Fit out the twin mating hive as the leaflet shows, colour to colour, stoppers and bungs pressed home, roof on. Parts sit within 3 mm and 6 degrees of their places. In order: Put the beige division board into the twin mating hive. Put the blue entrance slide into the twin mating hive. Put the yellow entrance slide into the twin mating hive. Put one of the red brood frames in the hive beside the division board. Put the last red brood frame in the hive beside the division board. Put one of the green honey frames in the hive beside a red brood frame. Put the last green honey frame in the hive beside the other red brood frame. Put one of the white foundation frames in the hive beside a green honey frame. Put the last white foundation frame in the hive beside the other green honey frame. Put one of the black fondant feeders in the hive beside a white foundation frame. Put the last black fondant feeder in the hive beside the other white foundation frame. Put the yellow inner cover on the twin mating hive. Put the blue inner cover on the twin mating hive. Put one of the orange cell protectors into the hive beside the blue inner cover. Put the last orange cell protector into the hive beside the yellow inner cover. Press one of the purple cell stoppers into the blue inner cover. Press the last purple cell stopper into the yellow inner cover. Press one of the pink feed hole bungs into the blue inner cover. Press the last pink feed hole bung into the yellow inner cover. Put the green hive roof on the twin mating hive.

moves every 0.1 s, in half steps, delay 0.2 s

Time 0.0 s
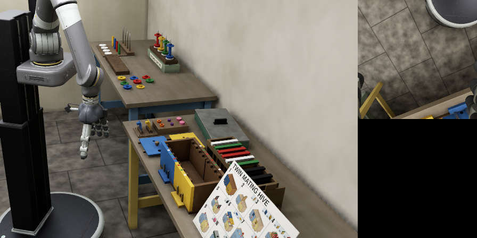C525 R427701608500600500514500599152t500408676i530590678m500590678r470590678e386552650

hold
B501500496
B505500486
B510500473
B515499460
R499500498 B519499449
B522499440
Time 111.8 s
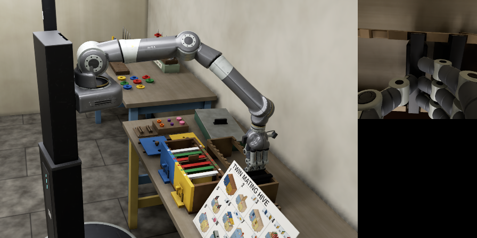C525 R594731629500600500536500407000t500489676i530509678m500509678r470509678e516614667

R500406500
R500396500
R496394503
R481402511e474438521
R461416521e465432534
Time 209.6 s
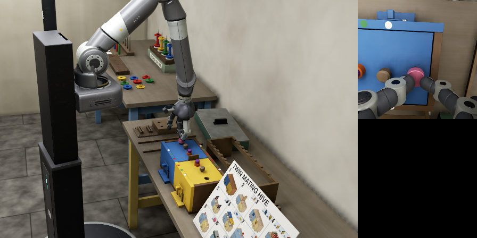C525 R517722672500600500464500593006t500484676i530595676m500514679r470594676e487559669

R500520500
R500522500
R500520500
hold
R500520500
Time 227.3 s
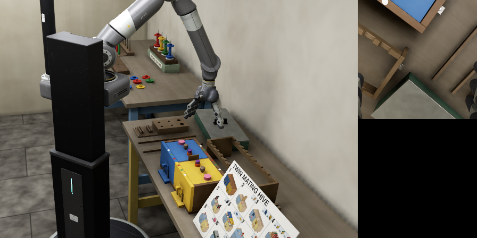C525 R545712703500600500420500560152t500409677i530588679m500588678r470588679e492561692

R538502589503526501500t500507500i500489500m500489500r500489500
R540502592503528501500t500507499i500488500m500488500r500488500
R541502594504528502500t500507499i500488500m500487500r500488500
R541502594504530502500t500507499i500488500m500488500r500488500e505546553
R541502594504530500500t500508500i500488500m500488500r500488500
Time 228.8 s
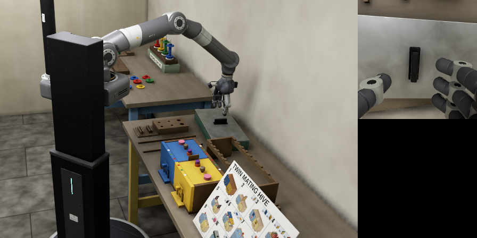C525 R573728768497600507478492597058t500451676i530533678m500532678r470533678e500607725

R501506497t500512500m500498500
Rt500503500i500498500m500498500r500497500
Rt500509498i500494499m500494499r500494499
R499502498t500502500i500499500m500499500r500499500
R499512498t500510498i500496499m500497499r500497499
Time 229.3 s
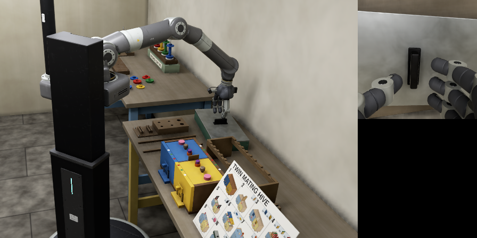C525 R574733768498600509478491597038t500466676i530528678m500527678r470527678e501610725

R497526499t500501500i500502500m500503500r500503500
R497536499
R499538498t500498501i500503501m500503501
R502530499
R500522500e498522508
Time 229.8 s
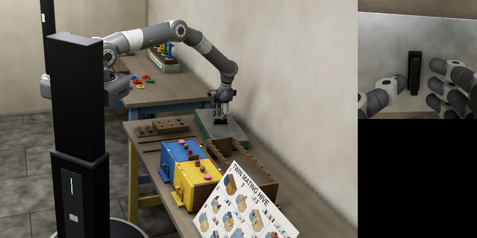C525 R573738768498600509478491597031t500472675i530526678m500526677r470526678e502614725

R500512500e497512506
R498504501500502500500
hold
Rt500504500i500495500m500496500r500497500
Rt500505500m500495500r500496500
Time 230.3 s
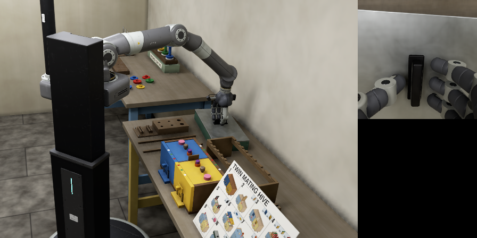C525 R573744768498600509478491597034t500470676i530527678m500528678r470527678e502619726

R500502500t500505500i500494500m500495500r500496500
Rt500505500i500494500m500495500r500496500
Rt500505500i500494500m500495500r500496500
Rt500505500i500494500m500495500r500496500
Rt500505500i500494500m500495500r500496500
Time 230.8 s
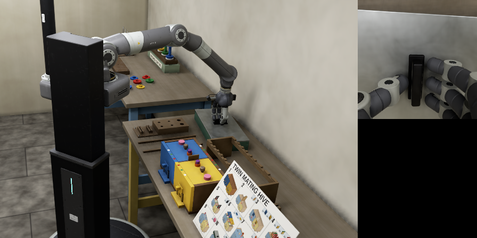C525 R573744768498600509478491597023t500475676i530521678m500522678r470523678e502619726

Rt500505500i500494500m500495500r500496500
Rt500505500i500494500m500495500r500496500
Rt500499500i500499499m500494500r500496500
Rm500499500r500496501
Rm500500499r500496500
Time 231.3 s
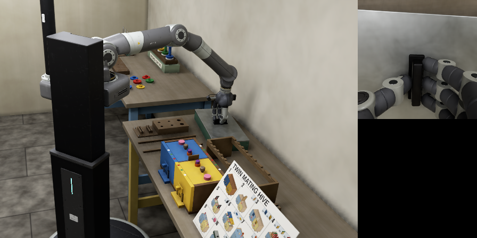C525 R573744768498600509479491597011t500481676i530514679m500515679r470517678e502619725

Rr500495500
Rt500508497i500496498m500494498r500497498
Rt500520491i500489496m500487496r500491496
Rt500531484i500483493m500482493r500484493
Rt500533482i500482492m500481492r500482492
Rt500532483
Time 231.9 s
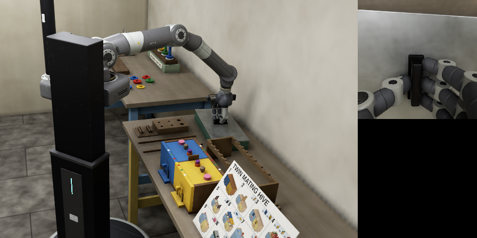C525 R573744768498600509478491597008t500481675i530513677m500513678r470513678e502619726

Ri500483493m500481492
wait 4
R500496500
hold
hold
R500478500
R500458500
R500434500
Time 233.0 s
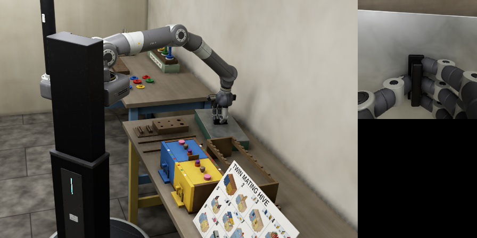C525 R573744768498600509479491597007t500482675i530513678m500513678r470513678e502619725

R497414499
R500398500
R498392497
R495394487
R492396475498498501500
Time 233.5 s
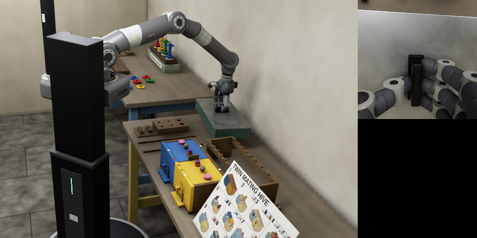C525 R573723768498600509479491597007t500482675i530513678m500513678r470513678e499604725

R484410454
R477426433500498500500e474416471
R471450415500496500500
R469470404498496501500
R468486398
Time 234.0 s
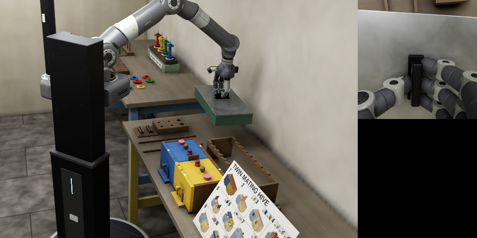C525 R569699756499600509477491597007t500482675i530513678m500513678r470513678e493581719

R469494400499498503500m500480491
R466498399498496501500
R466496399498496501500
R466496399500496500500e491464457
R467496401
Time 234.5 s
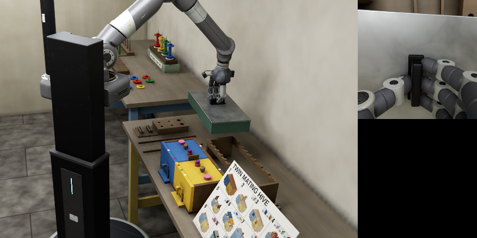C525 R560697728498600509474491596007t500482675i530513678m500513678r470513678e489565706

R467496401498498501500
R466496399498496501500
R466496399
R467496401499498503500
R467496401499496503500
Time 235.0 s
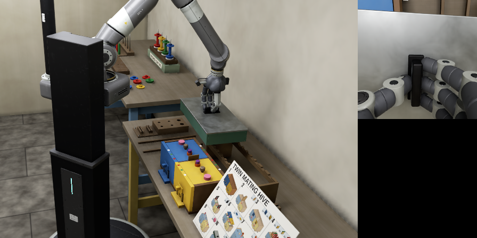C525 R551697700498600509471491595007t500482675i530513678m500513678r470513678e486556692

R467498401
R467496401500498500500
R466496399500496500500e492488458
R467496401e493492460
R467498401498498501500
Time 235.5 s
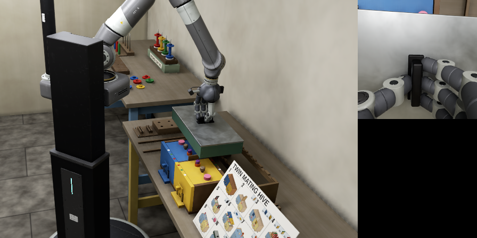C525 R542697672497600509468490594007t500482675i530513678m500513678r470513678e484551677

R467496401498498501500
R468496403498496501500
R472498412
R476502431500498500500
R486510460t500531484m500480490
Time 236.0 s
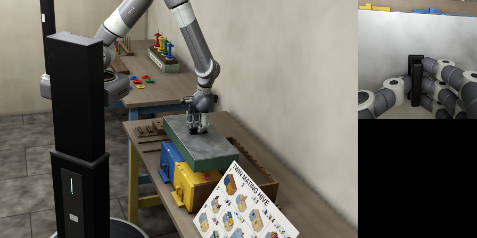C525 R533697645496600509465491593007t500482675i530513678m500513678r470513678e483549664

R495518484
R501512497
hold
R498496501
hold
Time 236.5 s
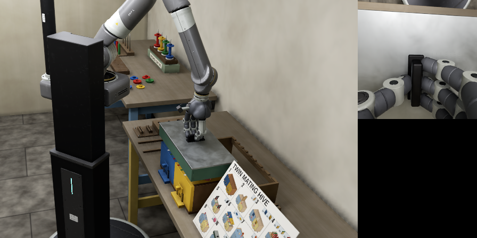C525 R531701637496600509465490593007t500482675i530513678m500513678r470513678e484550658

hold
hold
R498512501
R498526501501500502500e517516478
R500532500
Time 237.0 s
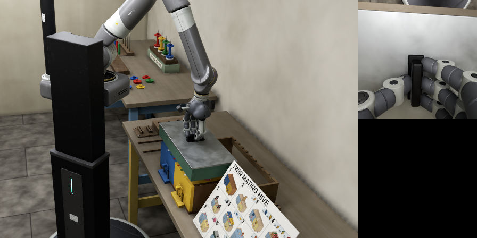C525 R531701637496600509465491593007t500482675i530513678m500513678r470513678e484550658

R500530500
R498526501
R498520501e511514484
R500516500e508512482
R499514498e505510485
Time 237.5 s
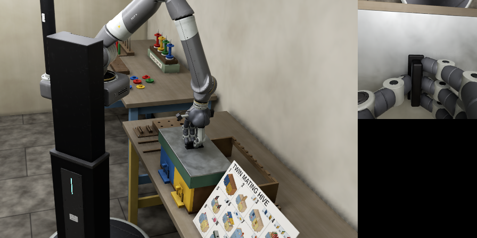C525 R531710637495599509465490593007t500482675i530513678m500513678r470513678e490555654

R500508500
hold
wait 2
R500500500t500516494i500491497m500489496r500491497
Rt500499500i500499500m500499500r500499500
Rt500499500i500501500m500501500r500501500
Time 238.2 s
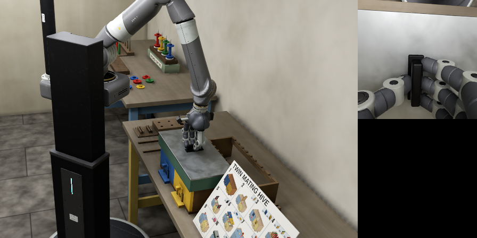C525 R531713637496599509465490593007t500482675i530513678m500513678r470513678e491557651

Rt500498500i500503500m500503500r500503500
Rt500497499i500504499m500504499r500504499
Rt500492500i500510500m500511500r500510500
Rt500491500i500510500m500510500r500510500
Rt500495500
Rt500499500
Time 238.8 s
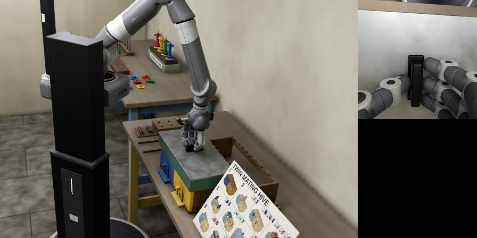C525 R531713637496599509465490593018t500477675i530518678m500518678r470518678e491557651

hold
R498490501t500493500i500508500m500508500r500508500
R498472501
R500448500
R500426500
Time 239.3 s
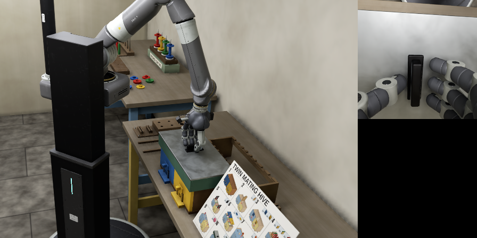C525 R531712637496599509465490593036t500469676i530529678m500529678r470529678e489555651

R500414500
R498414501
R498428501
R500450500
R502472499
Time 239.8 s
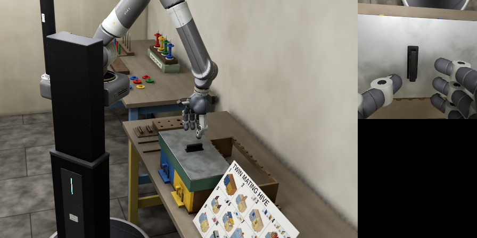C525 R531693637496600509465490593045t500465676i530533678m500533678r470533678e478546655

R502490499
hold
hold
hold
hold
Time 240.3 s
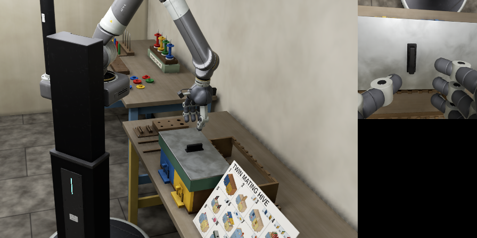C525 R531685637496599509465490593045t500465676i530533678m500533678r470533678e473543657

hold
R500502500
hold
hold
hold
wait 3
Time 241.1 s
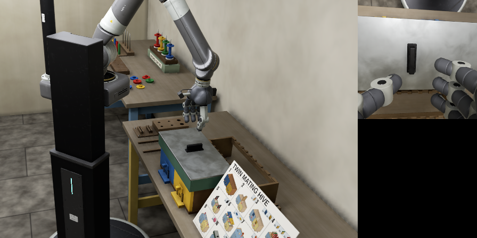C525 R531686637496599509465490593045t500465676i530533678m500533678r470533678e473543657

hold
hold
hold
hold
hold
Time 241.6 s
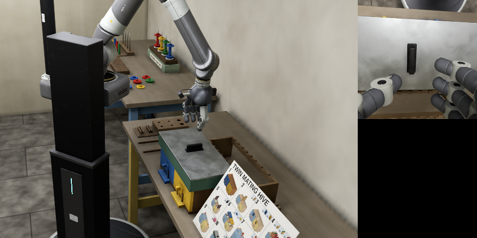C525 R531686637496599509465490593045t500465676i530533678m500533678r470533678e473543657

done
